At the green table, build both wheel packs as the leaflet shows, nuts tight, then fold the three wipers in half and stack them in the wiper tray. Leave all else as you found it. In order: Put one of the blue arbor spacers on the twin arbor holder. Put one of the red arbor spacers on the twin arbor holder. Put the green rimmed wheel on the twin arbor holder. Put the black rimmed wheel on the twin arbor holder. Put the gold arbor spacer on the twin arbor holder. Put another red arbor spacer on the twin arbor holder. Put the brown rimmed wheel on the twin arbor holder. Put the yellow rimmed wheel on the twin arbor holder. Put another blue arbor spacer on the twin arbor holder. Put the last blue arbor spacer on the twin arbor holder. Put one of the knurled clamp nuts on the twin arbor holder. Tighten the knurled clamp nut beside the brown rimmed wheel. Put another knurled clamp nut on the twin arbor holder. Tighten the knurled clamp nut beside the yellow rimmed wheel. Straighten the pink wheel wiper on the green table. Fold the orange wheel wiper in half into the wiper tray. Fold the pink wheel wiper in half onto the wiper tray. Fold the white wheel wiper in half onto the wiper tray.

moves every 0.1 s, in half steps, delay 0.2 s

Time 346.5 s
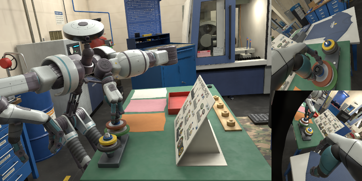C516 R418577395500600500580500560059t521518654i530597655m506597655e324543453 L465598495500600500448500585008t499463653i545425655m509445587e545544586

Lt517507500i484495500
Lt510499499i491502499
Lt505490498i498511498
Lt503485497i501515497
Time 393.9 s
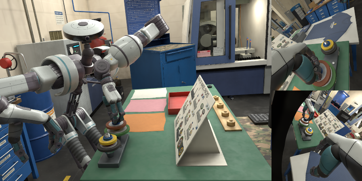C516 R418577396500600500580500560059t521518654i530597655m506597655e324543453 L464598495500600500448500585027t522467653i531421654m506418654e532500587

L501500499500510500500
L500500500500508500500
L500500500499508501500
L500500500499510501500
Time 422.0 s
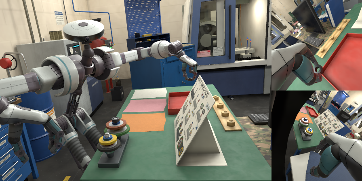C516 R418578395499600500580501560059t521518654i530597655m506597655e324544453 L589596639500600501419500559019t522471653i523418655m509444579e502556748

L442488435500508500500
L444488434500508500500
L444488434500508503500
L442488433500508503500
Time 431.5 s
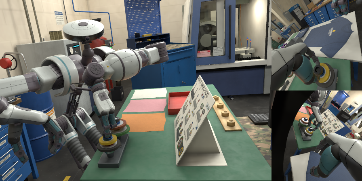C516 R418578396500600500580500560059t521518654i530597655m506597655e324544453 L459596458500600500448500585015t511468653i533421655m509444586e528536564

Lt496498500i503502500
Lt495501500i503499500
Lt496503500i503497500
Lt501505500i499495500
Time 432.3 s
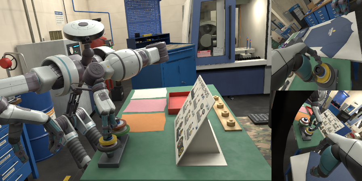C516 R418578396500600500580500560059t521518654i530597655m506597655e324544453 L459596458500600500448500585016t504469654i540420655m509444587e528536564

Lt506493499i496507499
Lt502488498i499513498
Lt499487498i501513497
Lt498488498i502512497
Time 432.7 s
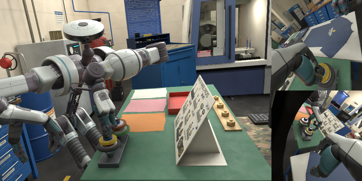C516 R418578396500600500580500560059t521518654i530597655m506597655e324544453 L459596458500600500448500585022t521473653i524417654m509444587e528536564

Lt497488498i504512497
Lt496487498i505512497
Lt495486498i506513497
Lt495485499i506514497
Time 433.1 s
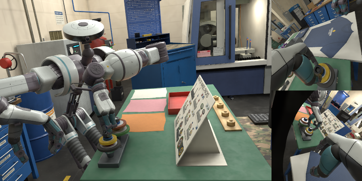C516 R418578395500600500580500560059t521518654i530597655m506597655e324544453 L459596458500600500448500585020t519472653i525419655m509444587e528536564

Lt495484499i505515497
Lt497484499i503515497
Lt499484498i501515496
Lt496497500i504503500
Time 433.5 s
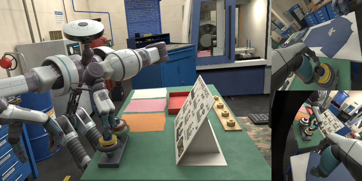C516 R418578396500600500580500560059t521518654i530597655m506597655e324544453 L459596458500600500448500585014t509468653i535422655m509444587e528536564

Lt496500500i504500500
Lt496502500i504498500
Lt499503500i501497499
Lt506507500i494493500
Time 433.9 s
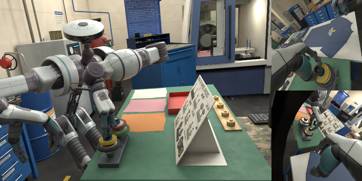C516 R418578396500600500580500560059t521518654i530597655m506597655e324544453 L459596458500600500448500585009t502464653i542426655m509444587e528536564

Lt514509500i487491500
Lt518508500i483492500
Lt514504500i487497500
Lt508497499i493504499
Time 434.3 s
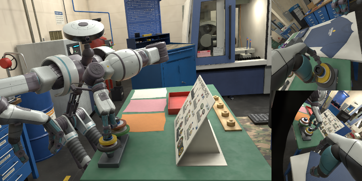C516 R418578396500600500580500560059t521518654i530597655m506597655e324544453 L459596458500600500448500585019t508471654i537418655m509444587e528536564

Lt503490498i498511498
Lt502487498i501513498
Lt498488498i502512497
L500500500t497488498i503512497
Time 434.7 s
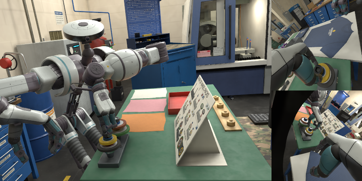C516 R418578396500600500580500560059t521518654i530597655m506597655e324544453 L459596458500600500448500585021t521472653i523418654m509444587e528536564

Lt496488498i504512497
Lt495487498i506512497
Lt494485498i506513497
Lt495484499i506514497
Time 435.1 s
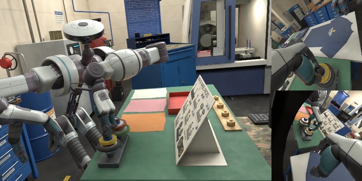C516 R418578395500600500580500560059t521518654i530597655m506597655e324544453 L459596458500600500448500585019t519471653i526419655m509444587e528536564

Lt496484499i504515497
Lt498483499i502515497
Li499515496
Lt496498500i503502500
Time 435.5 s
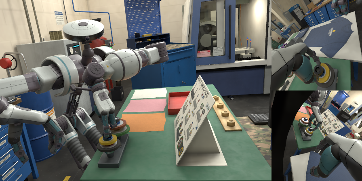C516 R418578396500600500580500560059t521518654i530597655m506597655e324544453 L459596458500600500448500585013t508467654i537423655m509444587e528536564

Lt496502500i504499500
Lt497503500i503497500
Lt503506500i498494500
Lt511509500i490492500
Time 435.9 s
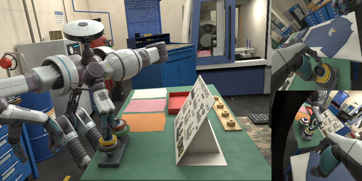C516 R418578396500600500580500560059t521518654i530597655m506597655e324544453 L459596458500600500448500585009t501465653i542425655m509444587e527536564

Lt517509500i483492500
Lt516506499i484495499
Lt510499499i491501499
Lt505492499i497508499
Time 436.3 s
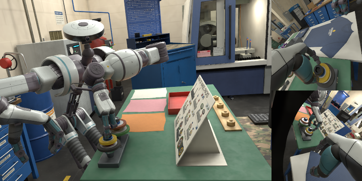C516 R418578396500600500580500560059t521518654i530597655m506597655e324544453 L459596458500600500448500585022t512473654i533417655m509444587e528536564

Lt502487499i500513498
Lt499488499i501512498
Lt498488498i502511497
Lt497488498i504512497
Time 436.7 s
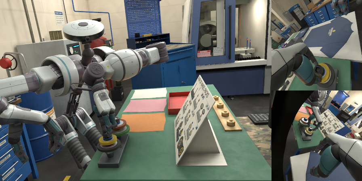C516 R418578396500600500580500560059t521518654i530597655m506597655e324544453 L459596458500600500448500585020t521472653i523419655m509444587e528536564

Lt496487498i506512497
Lt495486498i507513497
Lt495485498i506514497
Lt495484498i504515496
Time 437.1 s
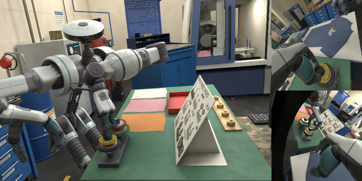C516 R418578396500600500580500560059t521518654i530597655m506597655e324544453 L459596458500600500448500585018t517471653i527420655m509444587e528536564

Lt497484499i503515497
Lt499484499i501515497
Lt496497500i503503500
Lt496500500i503500500
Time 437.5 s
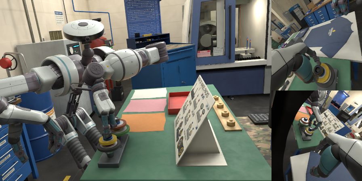C516 R418578396500600500580500560059t521518654i530597655m506597655e324544453 L459596458500600500448500585012t506466653i538424655m509444587e528536564

Lt496502500i503498499
Lt500504500i500496499
Lt508508500i493492500
Lt516509500i486491500
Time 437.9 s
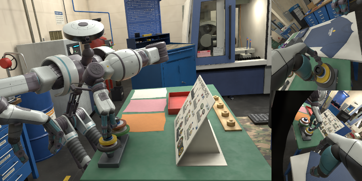C516 R418578395500600500580500560059t521518654i530597655m506597655e324544453 L459596458500600500448500585010t501465653i543425655m509444587e528536564

Lt518508500i483493500
Lt513502499i488499499
Lt506495499i494506499
Lt502488498i499512498
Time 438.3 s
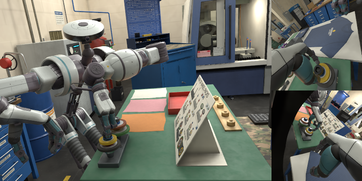C516 R418578396500600500580500560059t521518654i530597655m506597655e324544453 L459596458500600500448500585024t516474654i529415655m509444587e528536564

Lt502487498i501512498
Lt498488498i502511498
Lt497488498i503511498
Lt496487498i505512497
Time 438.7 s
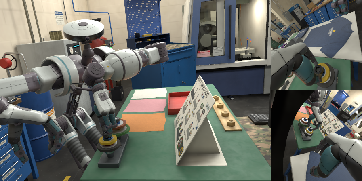C516 R418578396500600500580500560059t521518654i530597655m506597655e324544453 L459596458500600500448500585020t522472653i523419654m509444587e528536564

Lt495486498i506512497
Lt495485498i507513497
Lt495484499i505514497
Lt497484499i504515497
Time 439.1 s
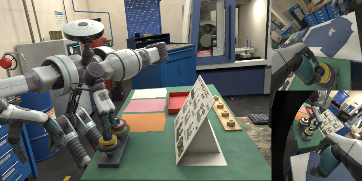C516 R418578395500600500580500560059t521518654i530597655m506597655e324544453 L459596458500600500448500585018t516471653i529420655m509444587e528536564

Lt498484499
Li500514497
Lt496499500i503501500
Lt495502500i504498500
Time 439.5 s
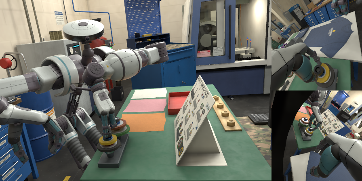C516 R418578396500600500580500560059t521518654i530597655m506597655e324544453 L459596458500600500448500585010t506465653i539425655m509444587e528536564

Lt497504500i502496500
L500502500t504507500i496493500
Lt513509500i488491500
Lt518509500i483492500
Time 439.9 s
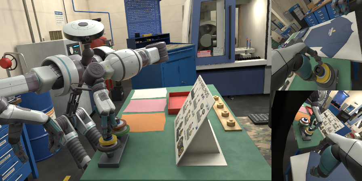C516 R418578395500600500580500560059t521518654i530597655m506597655e324544453 L460596458500600500448500585011t500466653i544424655m509444587e528536564

L500500500t516505499i486496499
Lt509498499i492503499
Lt504490499i498510499
Lt502487498i501513498
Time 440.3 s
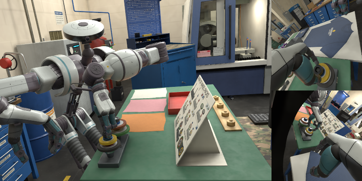C516 R418578396500600500580500560059t521518654i530597655m506597655e324544453 L459596458500600500448500585025t518475654i526415655m509444587e528536564

Lt499487498i502512497
Lt498488498
Lt496487498i504512497
Lt495486498i505512497
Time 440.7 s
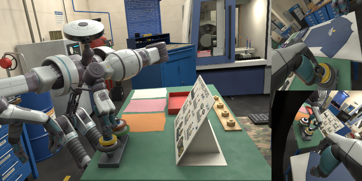C516 R418578396500600500580500560059t521518654i530597655m506597655e324544453 L459596458500600500448500585020t521472653i524419655m509444587e528536564

Lt495485498i506513497
Lt495485499i506514497
Lt496484499i505515497
Lt498484499i503515497
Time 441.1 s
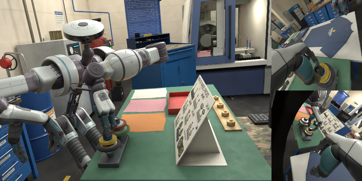C516 R418578396500600500580500560059t521518654i530597655m506597655e324544453 L459596458500600500448500585017t514470653i530420655m509444587e528536564

Lt500485499i500514497
Lt496498500i503502500
Lt496501500i504499500
Lt496503500i503497500
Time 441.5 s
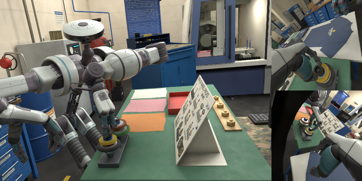C516 R418578396500600500580500560059t521518654i530597655m506597655e324544453 L459596458500600500448500585008t505464654i540426655m509444587e527536564

Lt501505500i499495500
Lt509508500i491492500
Lt517509500i485491500
Lt517507499i483494499
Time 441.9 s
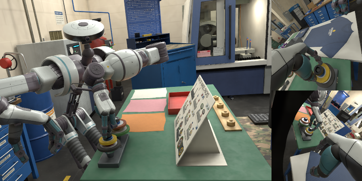C516 R418578395500600500580500560059t521518654i530597655m506597655e324544453 L460596458500600500448500585012t501467654i543423655m509444587e528536564

Lt511501499i489500499
Lt506493499i496507499
Lt503488498i500512498
Lt499487498i501513497
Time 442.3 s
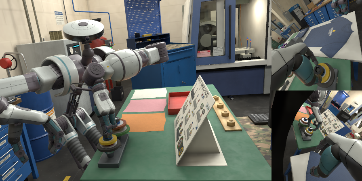C516 R418578396500600500580500560059t521518654i530597655m506597655e324544453 L459596458500600500448500585024t520475653i524415654m509444587e528536564

Li502512497
Lt498488498i504512497
Lt496487498i505512497
Lt495486498i506513497
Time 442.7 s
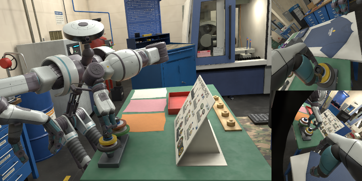C516 R418578395500600500580500560059t521518654i530597655m506597655e324544453 L459596458500600500448500585019t520471653i524419654m509444587e528536564

Lt494485498i506514497
Lt495484499i505515497
Lt497483499i504515497
Lt499484499i501515497
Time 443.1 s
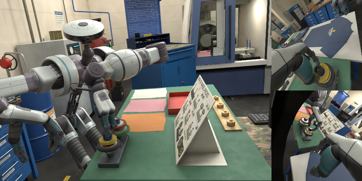C516 R418578396500600500580500560059t521518654i530597655m506597655e324544453 L459596458500600500448500585016t511469653i533421655m509444587e528536564

Lt497496500i504504500
Lt497500500i504500500
Lt496502500i504498499
Lt499503500i501497499
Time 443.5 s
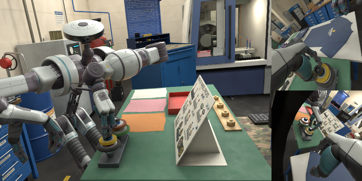C516 R418578396500600500580500560059t521518654i530597655m506597655e323544453 L459596458500600500448500585009t503464653i542426655m509444587e527536564

L500502500t505507500i494493500
Lt514509500i486491500
Lt518508500i483492500
Lt514504500i487497500
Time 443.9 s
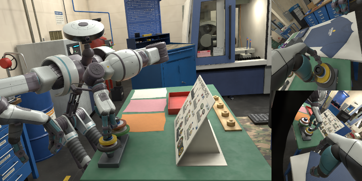C516 R418578396500600500580500560059t521518654i530597655m506597655e324544453 L460597458500600500448500585017t505469654i539420655m509444587e528536564

Lt508497499i494504499
Lt503490498i498511498
Lt502487498i501513498
Lt499488498i502512498
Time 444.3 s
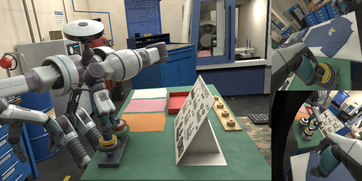C516 R418578396500600500580500560059t521518654i530597655m506597655e324544453 L459597458500600500448500585021t521473653i524418654m509444587e528536564

Lt498488498
Lt496488498i504511497
Lt495487498i506512497
Lt494485498i506513497
Lt495484499i506514497
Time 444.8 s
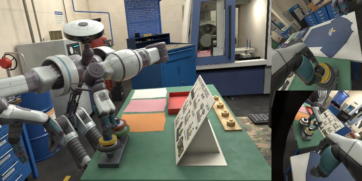C516 R418578396500600500580500560059t521518654i530597655m506597655e324544453 L459597458500600500448500585019t519471653i525420655m509444587e528536564

Lt496484499i504514497
Lt497483499i502515497
hold
Lt496498500i503502500
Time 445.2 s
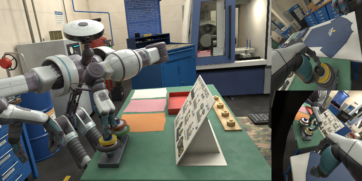C516 R418578396500600500580500560059t521518654i530597655m506597655e324544453 L459596458500600500448500585013t508467654i537423655m509444587e528536564

Lt496501499i505499499
Lt497502499i503498499
Lt503506500i498494500
Lt511509500i490491500
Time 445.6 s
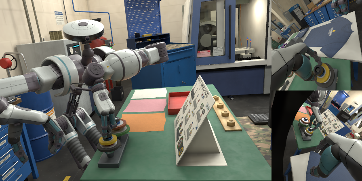C516 R418578396500600500580500560059t521518654i530597655m506597655e324544453 L459596458500600500448500585009t502465653i543425655m509444587e528536564

Lt517509500i483491500
Lt516506500i484495500
Lt510500500i490502500
Lt505492499i497509499
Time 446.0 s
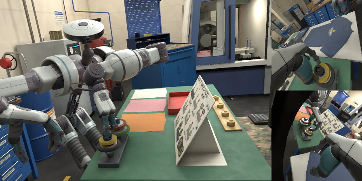C516 R418578396500600500580500560059t521518654i530597655m506597655e324544453 L459597458500600500448500585022t512473653i533416655m509444587e528536564

Lt502487498i500513497
Lt499487498i502512497
Lt498488498
Lt497488498i504511497
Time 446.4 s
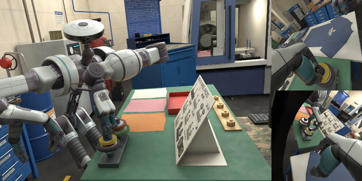C516 R418578396500600500580500560059t521518654i530597655m506597655e324544453 L459597458500600500448500585020t521472653i523419654m509444587e528536564

Lt496487498i505512497
Lt495486498i506513497
Lt495485498i506514497
Lt495484499i505514497
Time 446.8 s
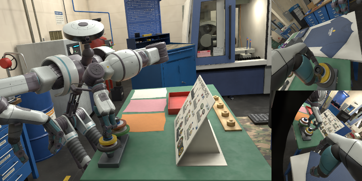C516 R418578395500600500580500560059t521518654i530597655m506597655e324544453 L459597458500600500448500585018t517471653i527420654m509444587e528536564

Lt497484499i503515497
Lt499484499i501514497
Lt496497500i503503500
Lt496500500i504499500
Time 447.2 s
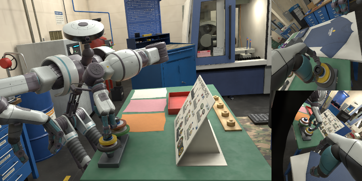C516 R418578396500600500580500560059t521518654i530597655m506597655e324544453 L459597458500600500448500585011t507466653i538424655m509444587e528536564

Lt496502500i504498500
Lt500504500i500496500
Lt508508500i493492500
Lt515510500i485491500
